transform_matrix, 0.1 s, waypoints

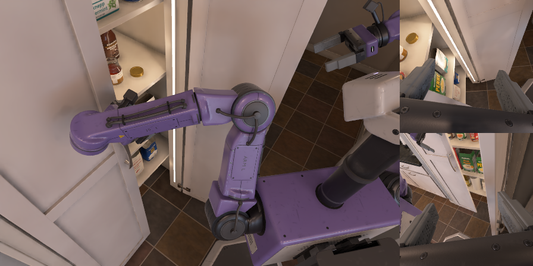R 410 -103 1383, 11 85 -51, 98 -18 -9, 94. L 352 437 1249, 66 -47 -58, -73 -57 -38, 94. Camera -142 406 1800, 60 -17 -78, -19 -98 8
right matrix: 0.169 0.979 0.114 0.410 0.494 -0.184 0.850 -0.103 0.853 -0.087 -0.515 1.383; gripper: 0.094
left matrix: 0.154 -0.732 0.664 0.352 -0.679 -0.566 -0.467 0.437 0.718 -0.379 -0.584 1.249; gripper: 0.094

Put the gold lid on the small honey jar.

right matrix: 0.168 0.979 0.114 0.409 0.494 -0.184 0.850 -0.103 0.853 -0.087 -0.514 1.382
left matrix: 0.059 -0.686 0.726 0.382 -0.583 -0.614 -0.533 0.398 0.810 -0.392 -0.436 1.175
